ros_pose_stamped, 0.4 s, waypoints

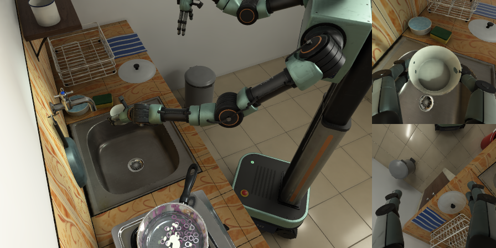R 656 -238 1075, 0 0 -100, 0 100 0, 126, tips 0 -75 146, 12 74 147, -12 74 147. L 761 310 926, 69 -35 -64, -45 -89 0, 76, tips 0 49 146, 12 -46 147, -12 -44 147. Camera 208 1015 1866, 22 -61 -76, -94 -34 0
right_pose: {position: {x: 0.6564, y: -0.2377, z: 1.0747}, orientation: {x: 0.000, y: -1.000, z: 0.001, w: 0.001}}
right_gripper: {position: 0.1261}
right_thumb: {thumb_x: 0.0000, thumb_y: -0.0749, thumb_z: 0.1456}
right_index: {index_x: 0.0115, index_y: 0.0736, index_z: 0.1467}
right_middle: {middle_x: -0.0115, middle_y: 0.0736, middle_z: 0.1467}
left_pose: {position: {x: 0.7608, y: 0.3098, z: 0.9265}, orientation: {x: 0.881, y: -0.208, z: 0.413, w: 0.099}}
left_gripper: {position: 0.0763}
left_thumb: {thumb_x: 0.0000, thumb_y: 0.0486, thumb_z: 0.1456}
left_index: {index_x: 0.0115, index_y: -0.0455, index_z: 0.1466}
left_middle: {middle_x: -0.0115, middle_y: -0.0441, middle_z: 0.1466}

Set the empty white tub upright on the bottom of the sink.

right_pose: {position: {x: 0.6567, y: -0.2372, z: 0.9729}, orientation: {x: 0.000, y: -1.000, z: 0.001, w: 0.001}}
left_pose: {position: {x: 0.7602, y: 0.3100, z: 0.8252}, orientation: {x: 0.881, y: -0.208, z: 0.413, w: 0.098}}
left_gripper: {position: 0.0613}
left_thumb: {thumb_x: 0.0000, thumb_y: 0.0366, thumb_z: 0.1456}
left_index: {index_x: 0.0115, index_y: -0.0351, index_z: 0.1463}
left_middle: {middle_x: -0.0115, middle_y: -0.0337, middle_z: 0.1466}
